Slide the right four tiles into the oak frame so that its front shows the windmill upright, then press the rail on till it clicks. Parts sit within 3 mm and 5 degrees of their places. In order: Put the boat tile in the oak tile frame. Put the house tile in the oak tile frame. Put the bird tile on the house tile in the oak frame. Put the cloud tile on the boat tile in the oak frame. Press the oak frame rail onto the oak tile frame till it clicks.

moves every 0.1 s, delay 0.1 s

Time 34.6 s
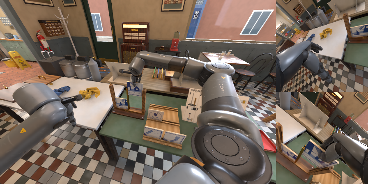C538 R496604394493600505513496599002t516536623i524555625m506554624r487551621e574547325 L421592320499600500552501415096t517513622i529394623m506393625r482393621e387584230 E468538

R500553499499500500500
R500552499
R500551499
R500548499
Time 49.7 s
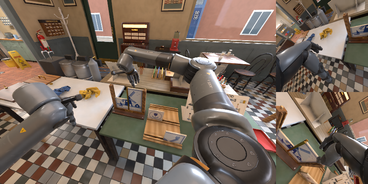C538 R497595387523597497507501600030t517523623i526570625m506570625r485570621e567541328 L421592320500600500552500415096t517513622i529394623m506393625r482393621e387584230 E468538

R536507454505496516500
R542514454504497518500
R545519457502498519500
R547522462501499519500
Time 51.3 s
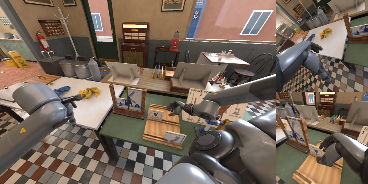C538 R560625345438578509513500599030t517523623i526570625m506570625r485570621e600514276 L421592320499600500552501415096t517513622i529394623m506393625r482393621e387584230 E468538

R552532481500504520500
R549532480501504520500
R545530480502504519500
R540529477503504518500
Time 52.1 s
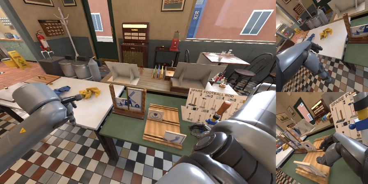C538 R593650323408532522522499597030t517523623i526570625m506570625r485570621e605559298 L421592320499600500552501415096t517513622i529394623m506393625r482393621e387584230 E468538

R493521475510502510500
R484515484508502506500
R480510494
R483506500502501501500
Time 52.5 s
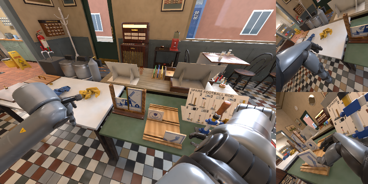C538 R588657316406520527525491596030t517523623i526570625m506570625r485570621e605573297 L421592320499600500552501415096t517513622i529394623m506393625r482393621e387584230 E468538

R492502501
R498500500
hold
hold
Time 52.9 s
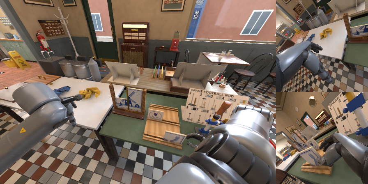C538 R586658316406519527526490596030t517523623i526570625m506570625r485570621e604574297 L421592320499600500552501415096t517513622i529394623m506393625r482393621e387584230 E468538

R493501502t500504501i500495500m500495500r500496500
R486503504
R482504505501499500500t500505500i500495500m500494500r500496500
R482504505t500505500i500495500m500494500r500496500
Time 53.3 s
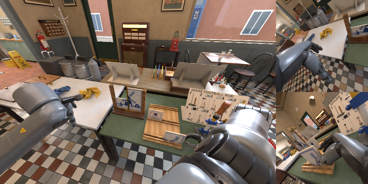C538 R581659318406519527525489596021t517527624i525565625m506565625r486566621e604574298 L421592320499600500552501415096t517513622i529394623m506393625r482393621e387584230 E468538

R484503504500500500500t500505500i500495500m500494500r500496500
R488502503t500505500i500495500m500494500r500496500
R493501502t500505500i500495500m500494500r500496500
R497501501t500505500i500495500m500494500r500496500
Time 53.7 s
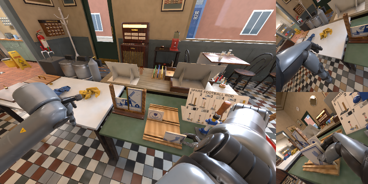C538 R576660319406519527525489596009t517533624i525559625m506557625r486561621e603574299 L421592320499600500552501415096t517513622i529394623m506393625r482393621e387584230 E468538

Rt500505500i499495500m500494500r500495500
R500500500t500500499i499494500m500499500r500495500
Rt501509497i500496498m500497498r501493500
Rt502523491i499489495m500493496r501493500
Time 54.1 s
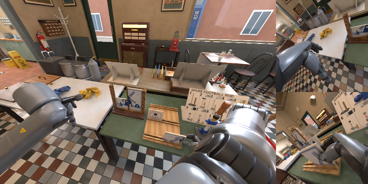C538 R575660319406519527525489596005t517533624i524555625m506555625r487555621e603574299 L421592320499600500552501415096t517513622i529394623m506393625r482393621e387584230 E468538

Rt505536483i499483491m500489494
Rt505538481i498480490m500488494r500494497
Rr501492496
hold
R500498499r501493497
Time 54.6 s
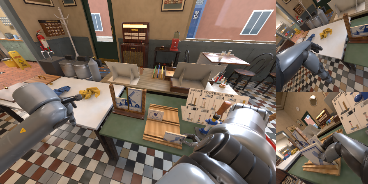C538 R575660319406519527525489596001t517537623i524555625m506554625r487553621e603574299 L421592320499600500552501415096t517513622i529394623m506393625r482393621e387584230 E468538

R500495499
R500490500
R500485500
R500479499
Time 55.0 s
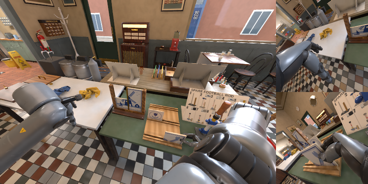C538 R575657319406520527525489596001t516537623i524555625m506554625r487553621e604570299 L421592319499600500552501415096t517513622i529394623m506393625r482393621e387584230 E468538

R500476499
R500480500
R500486500
R500492500
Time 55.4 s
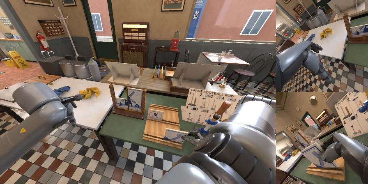C538 R575648319406520527525489596001t517536623i524555625m506554625r487552621e605562299 L421592320499600500552501415096t517513622i529394623m506393625r482393621e387584230 E468538

hold
hold
R494487504499499499500
R485474510498497496500
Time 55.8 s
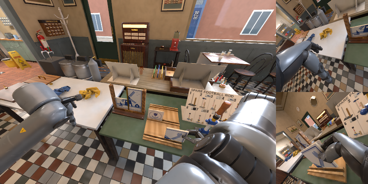C538 R575647319406520527525490596001t516536623i524555625m506554625r487552621e605558298 L421592320499600500552501415096t517513622i529394623m506393625r482393621e387584230 E468538

R472467518497495491500
R460464525496493488500
R453464528496493486500
R450466530495493485500
